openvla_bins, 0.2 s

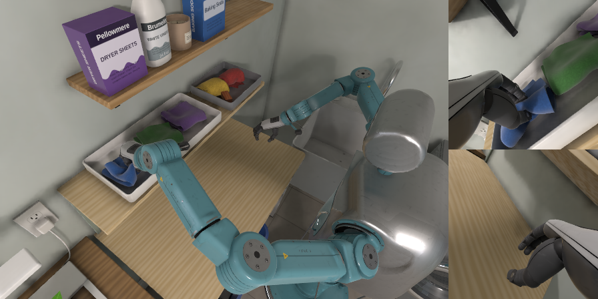R 186 -52 1152, -18 64 75, -98 -21 -6, 42, tips 15 18 124, 21 75 125, 4 76 125. L -258 50 723, -23 54 81, 80 58 -16, 5, tips 11 -39 123, 21 -58 124, 4 -60 125. Base. Camera 1787, 3 -66 -75

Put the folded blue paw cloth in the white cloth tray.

128 128 128 128 128 128 113 128 128 128 128 128 128 128 128 128 127 129 129 123 133 126 0 128 130 129 128 127 128 128 127 128 128 128 128
